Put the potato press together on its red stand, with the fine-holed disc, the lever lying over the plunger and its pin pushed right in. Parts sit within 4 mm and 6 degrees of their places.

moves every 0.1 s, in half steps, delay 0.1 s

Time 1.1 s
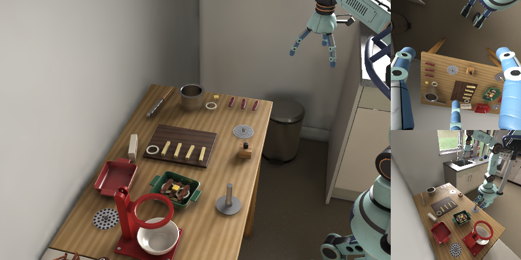C540 R599683569499600501446500416142t500418647i571541647m429541647e652655509

hold
B503501502
B511503507
B522507514
B533510521
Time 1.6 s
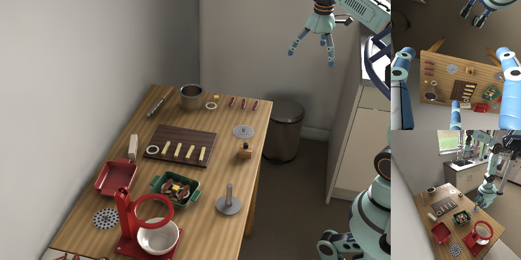C540 R596683568499600501447500415142t500418647i571541647m429541647e650655509

B543513527
B551516532
B555518535
B559520538
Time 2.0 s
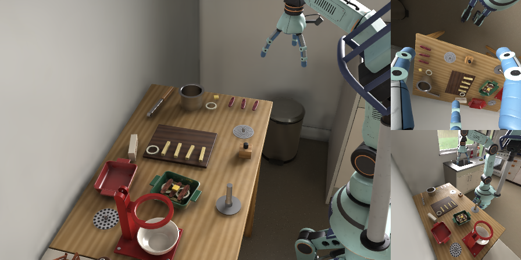C540 R566683568499600501456500410142t500418647i571541647m429541647e625655514

B561520540
B562520540
B559519537
B555519535
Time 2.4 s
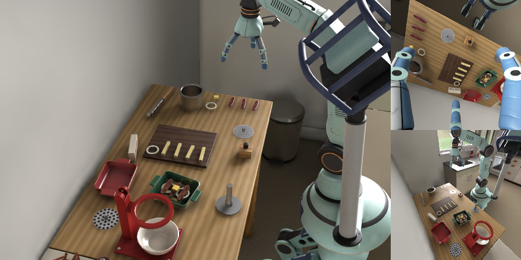C540 R531683563499600501467501406142t500418647i571541647m429541647e597655517

B548516531
B541513527
B532510521
B522507514
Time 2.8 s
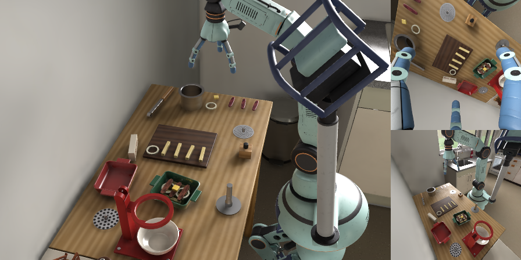C540 R509683558499600501474501403142t500418647i571541647m429541647e580655517

B511503507
hold
hold
hold
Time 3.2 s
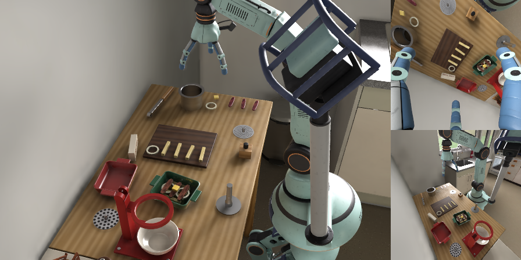C540 R505683556499600501476501403142t500418647i571541647m429541647e574655516

hold
hold
hold
hold
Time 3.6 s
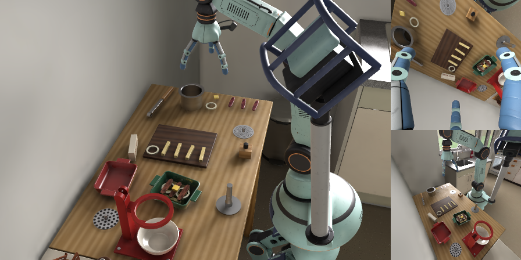C540 R504683556499600501476501403142t500418647i571541647m429541647e574655516

R498512512t500501500i499500500m501500500
R494526526500504500500t500505501i494497502m506497502
R490544543500512500500t500502500i498499500m502499500
R487560557500522500500t500504501i494497502m506497502
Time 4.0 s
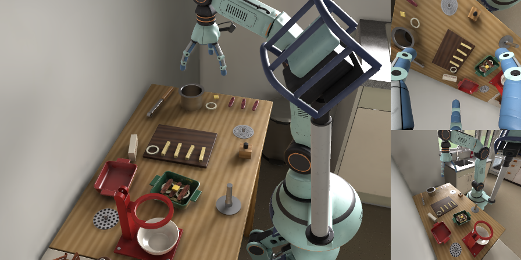C540 R503688561499600501472500404140t500422647i567539648m433539648e573655517

R486570566500530500500t500499499i501501499m499501499
R484572572500532500500i502501499m498501499
R485572573500534500500
R485572573502536499500t500499500
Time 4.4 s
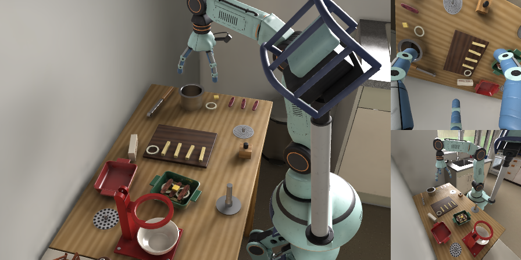C540 R500704577500600500450499413141t500421646i568540647m432540647e566657523

R484572572502536499500
R484572572502534499500
R485572573501536502500
R485572573501536502500
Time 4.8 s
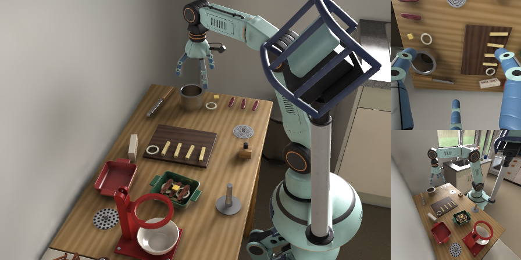C540 R497718591500600500431500428142t500420647i568540647m432540647e560660530

R483572574502534499500
R483572574502534499500
R482570572500536500500
R485568573500534500500
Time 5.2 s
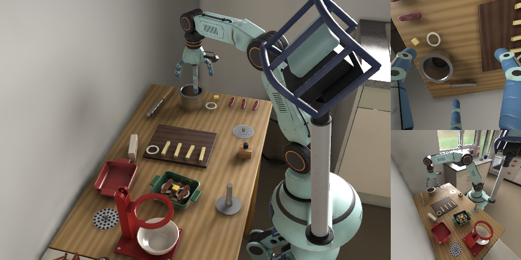C540 R494734608500600500414500449142t500420647i568540647m432540647e552666542

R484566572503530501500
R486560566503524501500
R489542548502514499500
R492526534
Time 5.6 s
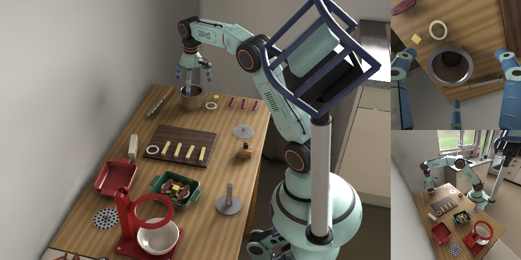C540 R490749624500600500405500469142t500420647i568540647m432540647e544677556

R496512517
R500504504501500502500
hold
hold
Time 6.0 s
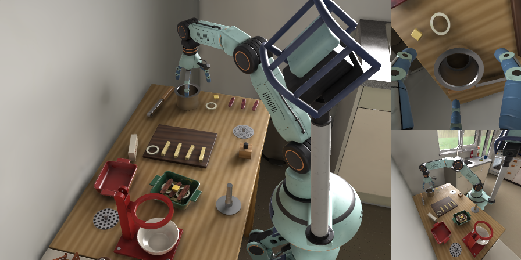C540 R490751626500600500405500469142t500420647i568540647m432540647e543679558

hold
R488500503
R474500506
R459500511
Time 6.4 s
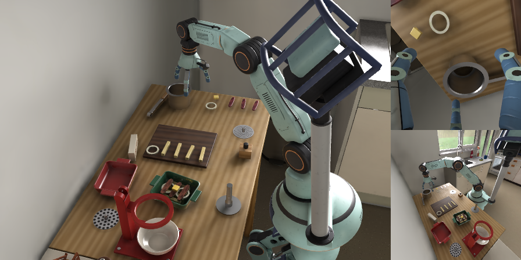C540 R488750626500600500405500469142t500420647i568540647m432540647e543679558

R451500512
R456504509
R468504507
R484500504
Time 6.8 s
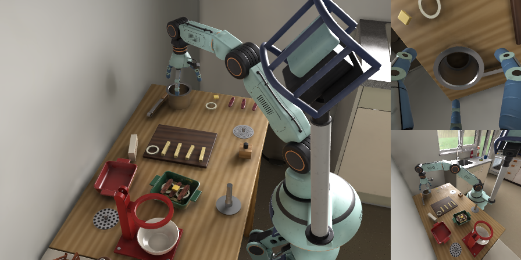C540 R479751629500600500405500469142t500420647i568540647m432540647e537687563

hold
hold
hold
R496512500t500506500i496498500m504498500
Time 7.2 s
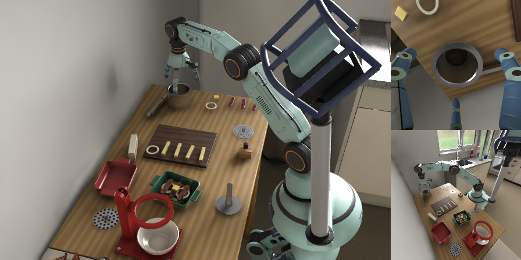C540 R478751629500600500405500469142t500420647i568540647m432540647e535689564

R494524500
R494536500i496498500m504498500
R496544502t500503500i497498500m503498500
R498540501i497498500m503498500
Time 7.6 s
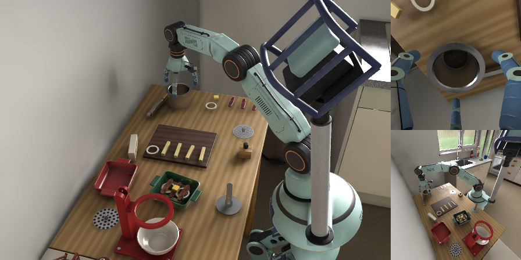C540 R477757629500600500405500469131t500426647i564537647m436537647e535690564

R500528500t500502500i497498500m503498500
R500514500t500502500i497498500m503498500
Rt500503500i497498500m503498500
Rt500503500i497498500m503498500
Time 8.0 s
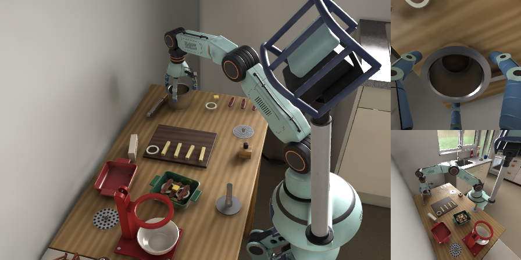C540 R477762629500600500405500469123t500430647i560535647m440535647e534691565

Rt500503500i497498500m503498500
Rt500503500i497498500m503498500
Rt500503500i497498500m503498500
Rt500498500i497498500m503498500
Ri497498500m503498500
Ri497498500m503498500
Ri497498500m503498500
Ri496498500m499500500
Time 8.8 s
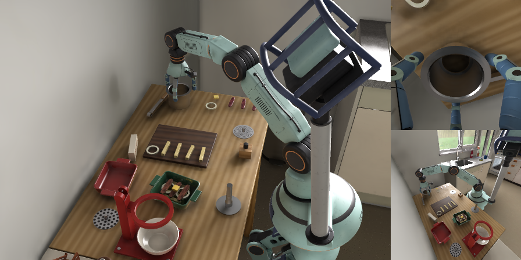C540 R476762629500600500405500469110t500431647i552530647m447530647e534691565

Rm499501500
Ri501500500
Rt500507500i496498500m506497500
Rt500513500i489494500m512493500
Rt500517500i482490499m519489499
Rt500513500i483490499m518490499
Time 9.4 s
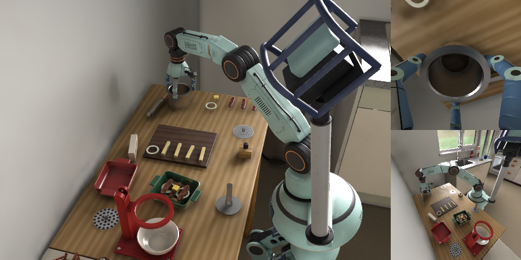C540 R477762629500600500405500469101t500438647i549528647m449529647e534691565

Ri484491499
Rt500511500m512493500
Ri486491499
R500496500
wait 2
